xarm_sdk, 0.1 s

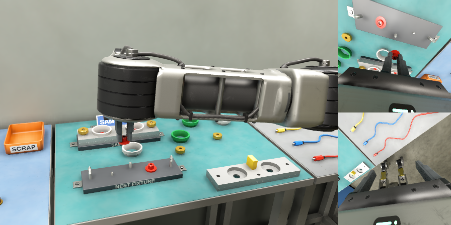R 388 -110 279, 0 0 -100, 0 -100 0, 110. L 288 583 92, 15 6 -99, -41 91 0, 15. Base. Camera -422 438 491, 91 4 -41, 6 -100 4
right.set_servo_cartesian([388.2, -110.1, 279.0, -180.0, 0.0, 0.0])
right.set_gripper_position(850)
left.set_servo_cartesian([288.3, 583.4, 92.5, -179.8, 9.2, -155.6])
left.set_gripper_position(114)
base.move(0.0, 0.0, 0.0)

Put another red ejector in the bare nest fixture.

right.set_servo_cartesian([388.2, -110.1, 278.9, -180.0, 0.0, 0.0])
left.set_servo_cartesian([241.7, 596.3, 88.5, -179.8, 9.2, -155.6])
left.set_gripper_position(68)
base.move(-0.1, 0.0, 0.0)
